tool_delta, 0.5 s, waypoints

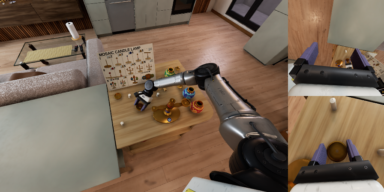R -32 695 359, -48 71 -52, -74 0 68, 57. L -405 305 -81, 0 100 0, -35 0 94, 94. Base. Camera 750, 0 84 54, 100 0 0

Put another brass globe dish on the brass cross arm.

R553451402512500488490 L500500500 B500500500
